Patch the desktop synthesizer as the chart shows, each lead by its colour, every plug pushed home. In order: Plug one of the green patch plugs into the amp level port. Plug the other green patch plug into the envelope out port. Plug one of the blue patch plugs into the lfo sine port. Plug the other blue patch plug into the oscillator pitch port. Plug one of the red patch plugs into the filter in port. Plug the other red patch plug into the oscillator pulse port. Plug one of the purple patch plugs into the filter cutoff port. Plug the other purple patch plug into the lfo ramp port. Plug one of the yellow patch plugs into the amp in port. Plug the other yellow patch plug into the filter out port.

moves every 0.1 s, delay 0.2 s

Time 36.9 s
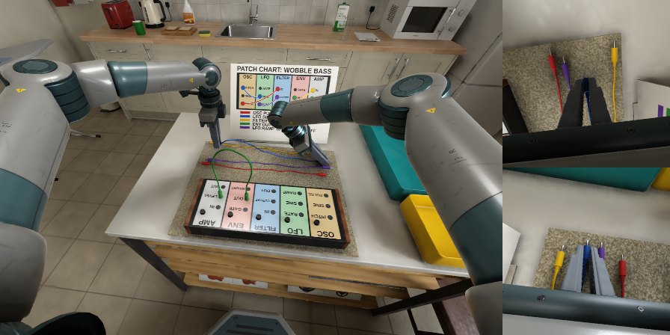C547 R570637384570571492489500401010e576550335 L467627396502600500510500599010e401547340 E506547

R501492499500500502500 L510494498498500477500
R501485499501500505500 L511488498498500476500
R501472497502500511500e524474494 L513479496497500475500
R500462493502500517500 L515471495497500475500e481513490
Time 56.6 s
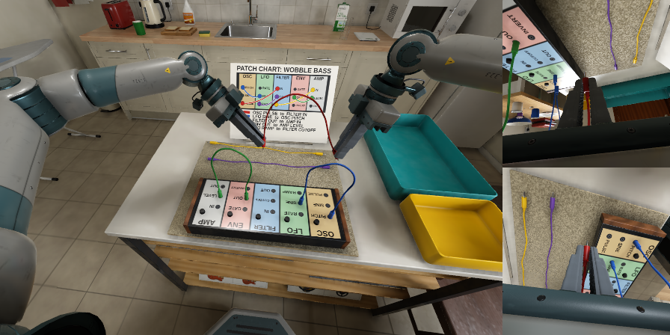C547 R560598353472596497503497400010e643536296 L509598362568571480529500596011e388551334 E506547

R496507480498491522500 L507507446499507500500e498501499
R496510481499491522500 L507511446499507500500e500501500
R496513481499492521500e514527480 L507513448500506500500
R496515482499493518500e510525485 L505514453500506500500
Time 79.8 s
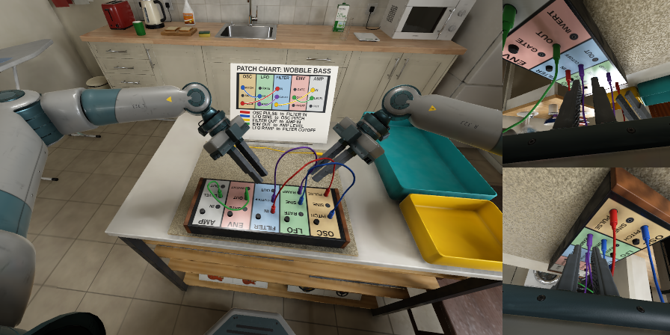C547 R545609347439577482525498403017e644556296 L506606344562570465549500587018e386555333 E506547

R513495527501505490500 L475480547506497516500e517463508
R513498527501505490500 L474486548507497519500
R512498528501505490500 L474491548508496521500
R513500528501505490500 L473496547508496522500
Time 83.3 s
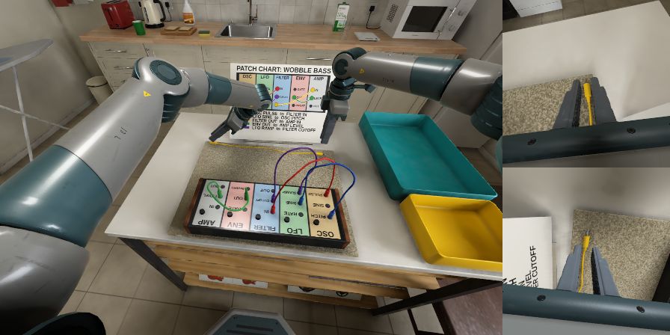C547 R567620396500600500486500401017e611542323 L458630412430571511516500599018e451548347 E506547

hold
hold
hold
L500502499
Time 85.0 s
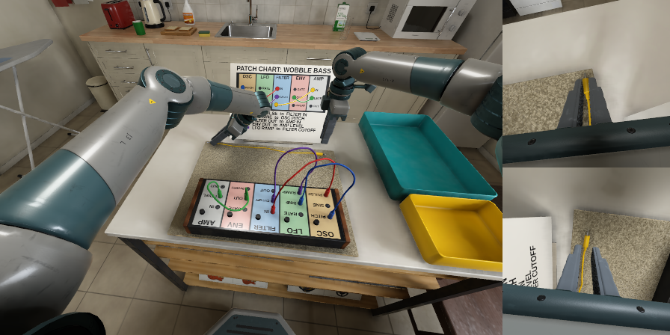C547 R567620396500600500486500401017e611542323 L458636412430571511516500599011e452552347 E506547

R499499498500500499500 L500498499
R499499498500500497500 L500497499500500499500
R499500499499500491500 L502494498499500493500
R499501499498500485500 L503491498498500487500
R498503499497500480500 L504487498497500481500
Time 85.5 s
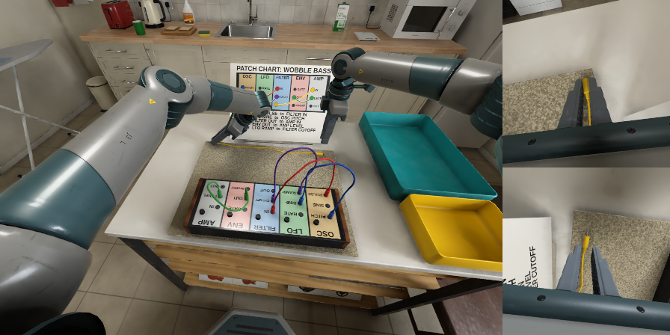C547 R567620396504600499486500401017e609541324 L458636412432572511516500599011e451551347 E506547

R498505499497500478500 L504486498496500478500e465481501
R499508499497500477500 L506484498496500476500e462483500
R500510499497500476500 L507484497496499476500e460486497
R500512498497500476500 L507485497496499475500e461492498
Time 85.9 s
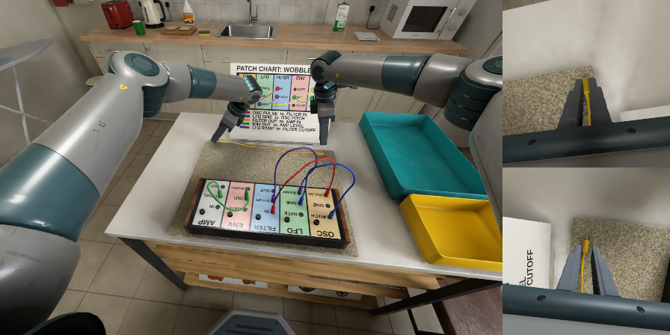C547 R567622396528596496486499401017e596540330 L461631412451587508516500599011e439543347 E506547

R500512498497500476500 L506487498496500476500
R500511498498500477500 L504490498496500476500
R500511498498500477500 L502493498496500476500
R500508499498500480500 L501496498496500480500
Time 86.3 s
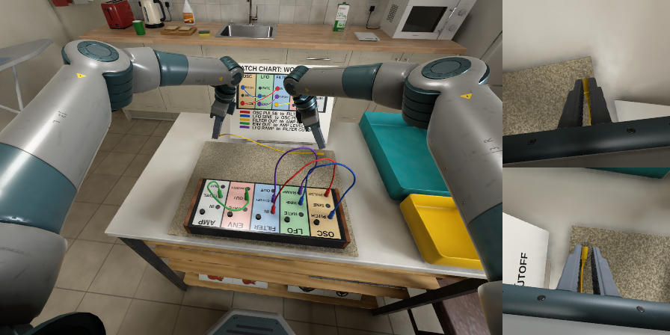C547 R567627395554584492486500401017e579544335 L463627411478598503516500599011e424540345 E506547

R499505499498500485500 L500498499497500484500
R500502499499500491500 L501499499499500491500
hold
L502498498500500499500
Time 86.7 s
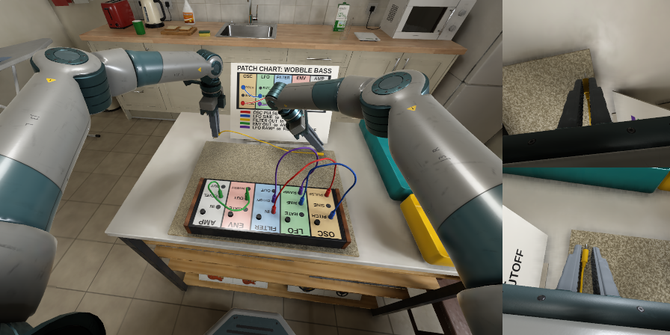C547 R567629395569571490485500401017e566550336 L463626411499600500516500599011e414543343 E506547

hold
hold
hold
hold
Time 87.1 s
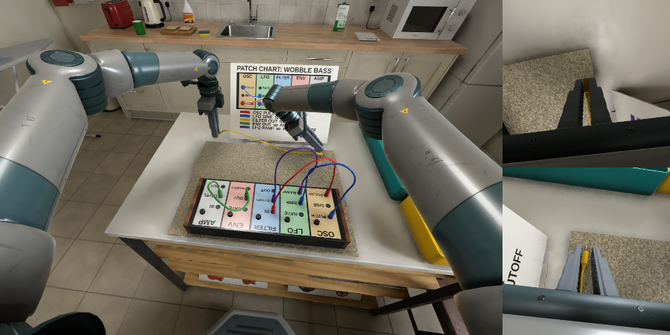C547 R567630395570571490486500401017e565551336 L463626411500600500516500599011e413543343 E506547

R502499498 L501499498
L502499498
R502499498
hold
hold
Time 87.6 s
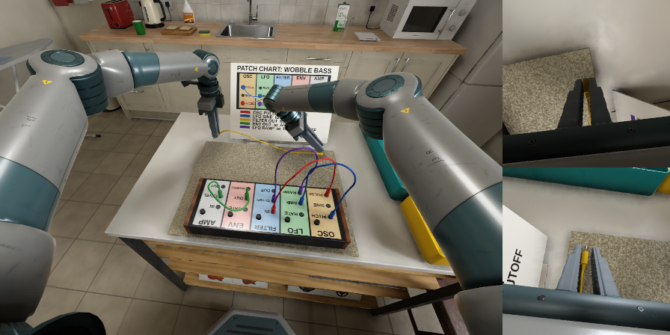C547 R567630395570571490486500401017e566551336 L464626411500600500516500599011e413543343 E506547

R501502498
R501505498500501500500
R502511498
R501515498
R501515498
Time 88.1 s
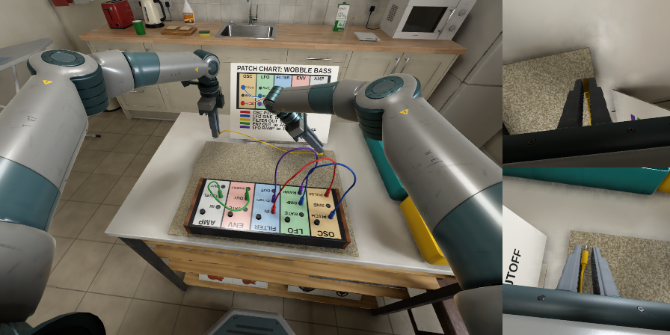C547 R567632395570571489485500401017e565552336 L464626411500600500516500599011e414543343 E506547

R500511498
R501506499
hold
hold
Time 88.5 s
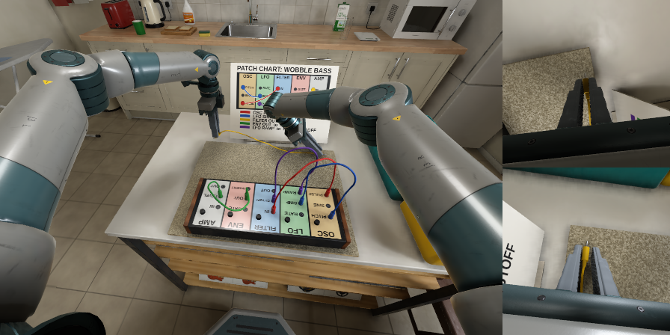C547 R567636395570570489485500401017e564555336 L464626411500600500516500599011e414543343 E506547

R500499498500500500482
hold
hold
hold
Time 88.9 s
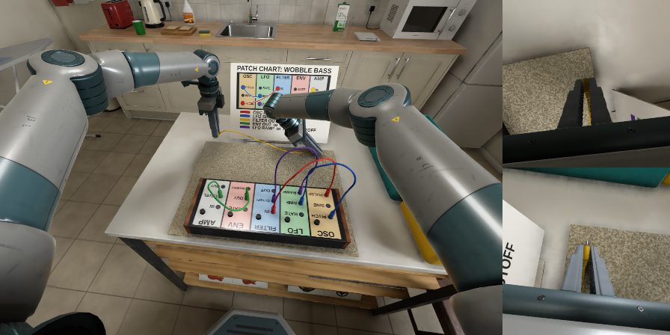C547 R567636395570570489485500401010e564556336 L464626411500600500516500599011e414543343 E506547

L501499499500500499500
L502499498500500496500
L503499498499500492500
L505498498498500486500
R501498498500500501500 L508498498497500481500
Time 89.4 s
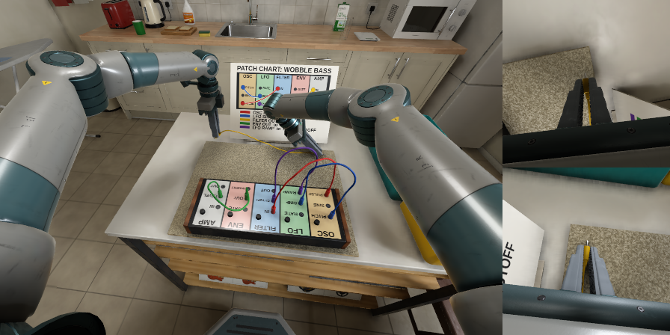C547 R567636395570570489485500401010e564556336 L464626411504600499516500599011e412544343 E506547

R501493498500500502500 L510495497496500477500
R501486499501500504500 L511489497496500476500
R501474499502501510500 L510480496496500476500
R499464497503501516500 L510472494497500477500
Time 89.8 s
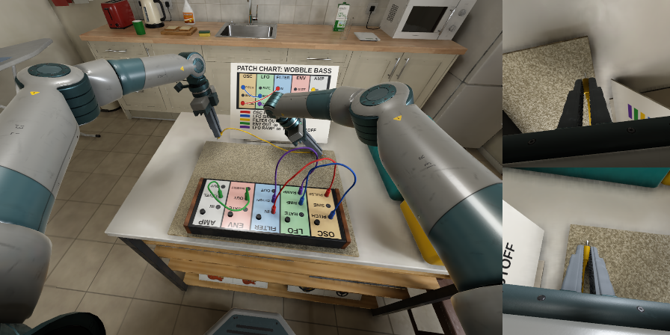C547 R567635395569572490485500401010e566554336 L467625410528596495516501599011e404550341 E506547

R495456495503501521500 L508467488497500477500
R489453492503500523500e543459489 L506464482497500477500
R482452489503500524500 L502464473496500477500
R474452486503500524500 L499464466496500479500
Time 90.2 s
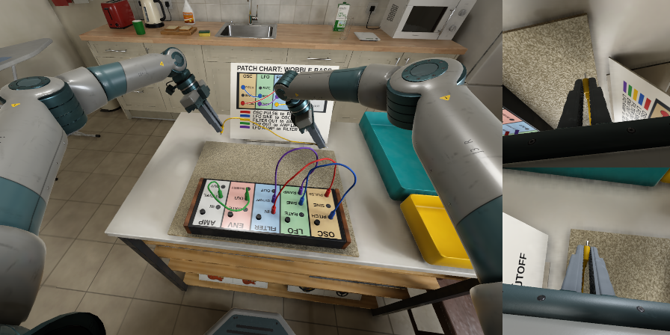C547 R565619394549587493485500401010e580540334 L470614406556582491516499599011e394553337 E506547

R468453483503501524500 L497465458497501484500
R464455481503501524500 L497467452498502491500
R463463480503500524500 L497472449499503496500
R462473480503500524500 L497479448499504499500e471490479
